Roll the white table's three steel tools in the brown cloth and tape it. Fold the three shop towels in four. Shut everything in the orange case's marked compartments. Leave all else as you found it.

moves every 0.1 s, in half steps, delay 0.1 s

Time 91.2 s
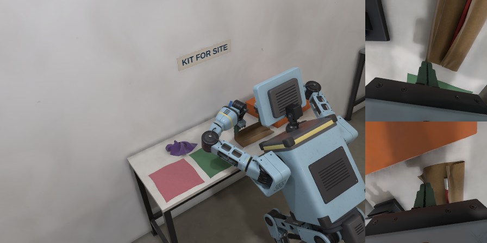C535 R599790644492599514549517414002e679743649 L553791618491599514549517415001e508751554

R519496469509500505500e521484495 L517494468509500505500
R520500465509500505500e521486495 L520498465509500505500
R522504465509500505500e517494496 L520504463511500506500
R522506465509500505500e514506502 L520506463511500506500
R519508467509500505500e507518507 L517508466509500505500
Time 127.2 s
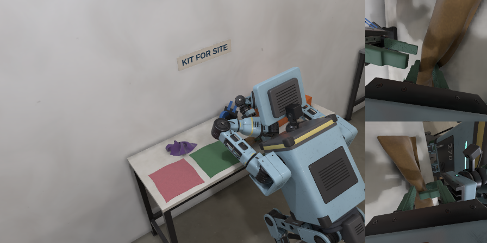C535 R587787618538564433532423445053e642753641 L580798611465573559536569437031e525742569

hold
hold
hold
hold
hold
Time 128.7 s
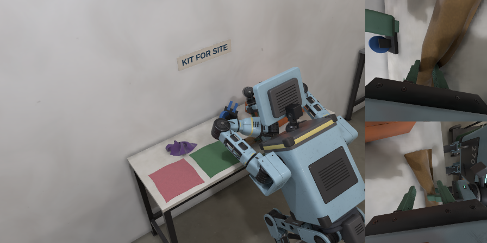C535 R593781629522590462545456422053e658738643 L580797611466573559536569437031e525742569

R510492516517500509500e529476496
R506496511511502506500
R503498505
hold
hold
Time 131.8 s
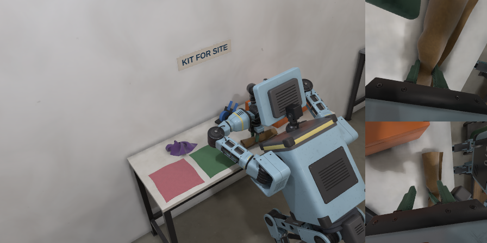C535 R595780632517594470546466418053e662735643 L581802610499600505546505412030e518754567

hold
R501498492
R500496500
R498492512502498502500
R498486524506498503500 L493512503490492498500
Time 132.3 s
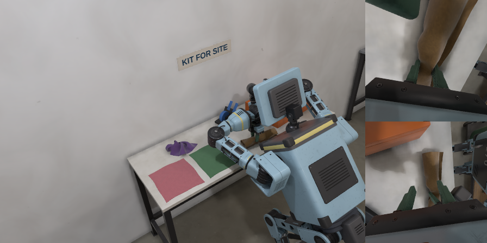C535 R594780633517594470546466418053e662735643 L581802611499600505547504412030e518754567

R499482530506498503500
R515484535509500505500
R545484539517500511500
R569478541522500514500
R575478540524500512500e595478500 L498512500
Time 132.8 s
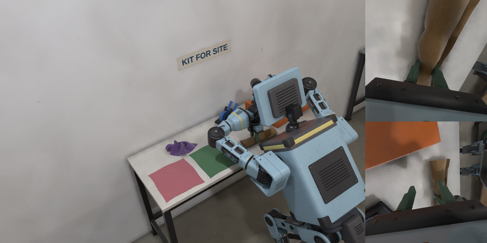C535 R603775643509598483549481415054e673733644 L580802611501600501549500413030e518754567

R575478540523500512500e595494502
R573478541523500512500e592512504
R558484533519500511500
R526492514
R506498503
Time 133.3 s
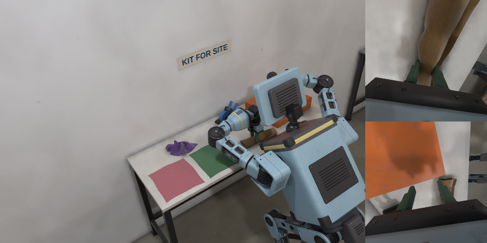C535 R618771651499600500549500413054e692733644 L580802611500600501549501413030e518754567

R498500502
hold
L498510500500498502507
L498508500
L498506500500500502514
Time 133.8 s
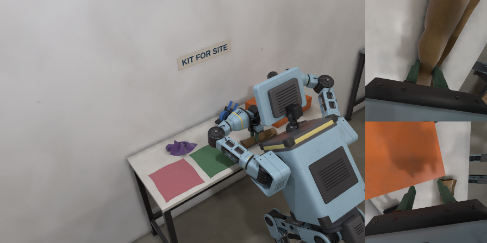C535 R618770651500600500550500413054e693733644 L580802611500600501550501413031e518754567

L498502500
L500496500502500500490
L500494500500500500491
L500496502500500500500
hold
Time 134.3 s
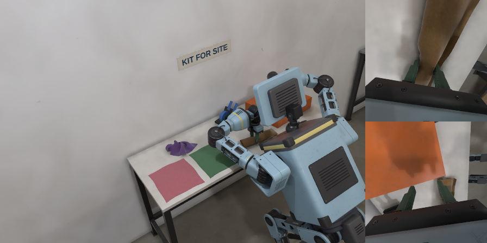C535 R618770651500600500549500413054e693733644 L580802611500600500549500413036e518754567

L500500500500500500504
hold
L500500500500500500504
hold
L500498500500500500506
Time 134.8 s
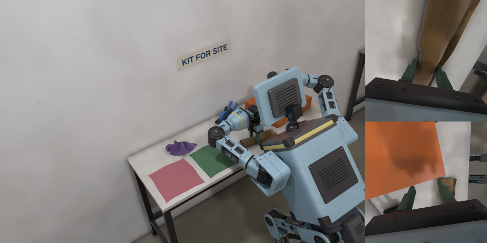C535 R618770651500600500550500413054e693733644 L580802611500600501549501413044e518754567

L500496500
L500496500500500500506
L500496500
L500496500500500500506
L500496500
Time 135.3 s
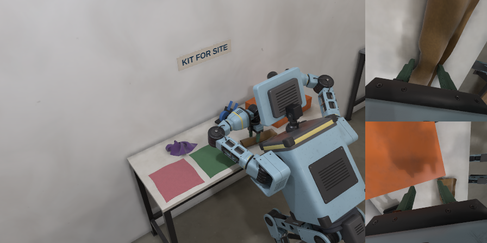C535 R618770651500600500550500413054e693733644 L580801611500600501549501413061e518754567

L502482500500500500503
L504458501
L504438503
L506432503
L506434501500500500505
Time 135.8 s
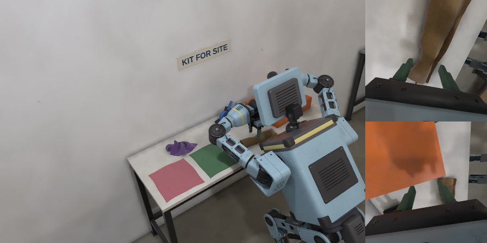C535 R618770651500600500549500413054e693733644 L581789611500600501550501413065e520748567

L506432501
L504448503
L502476500
hold
L500500500
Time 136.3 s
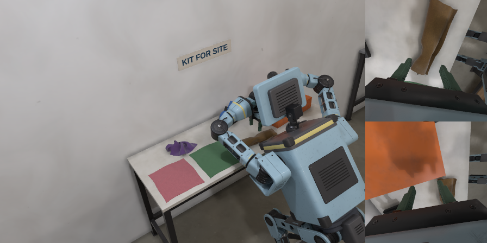C535 R618770651500600500550500413054e693733644 L582779611500600501549501413070e523743567

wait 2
R502506474500500500493 L478506486500498500486e480500483
R504510448500500500486e505514507 L458512471500498500473e461504466
R502512434e503518509 L449514462
R500518435500500500493e498504502 L455516465500500500482
R494522434e490502502 L460518470
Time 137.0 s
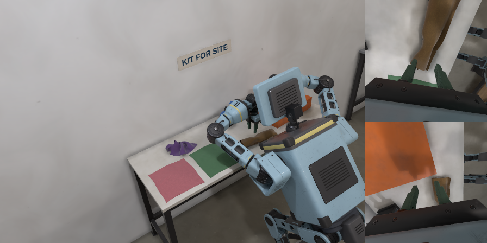C535 R619773641500600500550500413034e694735645 L574781605500600501550501414036e514744559

R488526431498498500494e478514509 L464520470500500500494
R484534433e472516510 L470526473
R483542437500500500497 L477530476498500500497
R487548450 L485530481
R492554462 L490528484
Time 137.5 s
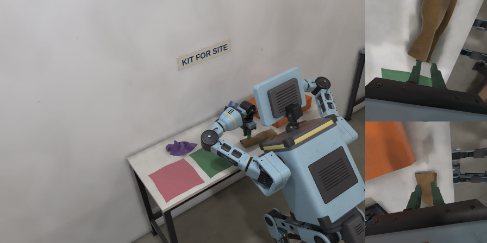C535 R615782623500600500550501414024e687737647 L566788598500600501550501414024e507749552

R494552473498500500500 L492526487
R497546481 L493522491
R498534488 L497516493
R499522494 L499510496500500500497
R500510498 L499504496
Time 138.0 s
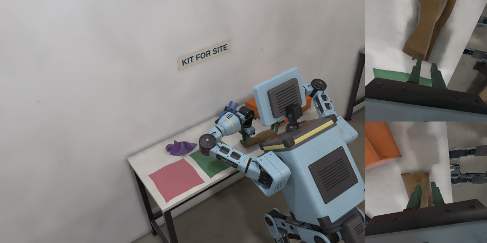C535 R614793617500600500550500413024e685741649 L565793595500600501550500414024e505752550

hold
L500500500
hold
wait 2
R506510499500500500495 L503510496500500500497
R514520498500500500493 L505522493500500500495
